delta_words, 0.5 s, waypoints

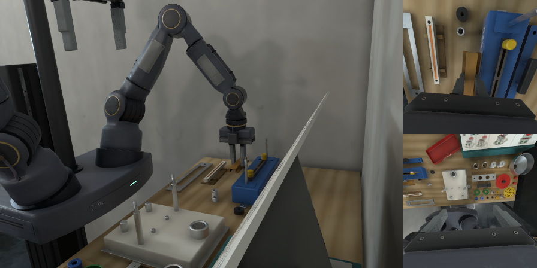R -182 -33 549, 0 100 0, -44 0 -90, 110. L 100 366 959, 0 100 0, 89 0 -45, 23. Base. Camera 445, -2 26 97, 100 7 0

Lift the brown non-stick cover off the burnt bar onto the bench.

R right 1 tipaway 0 L left 28 down 58 away 14 tipaway 0 close 5 B500500500
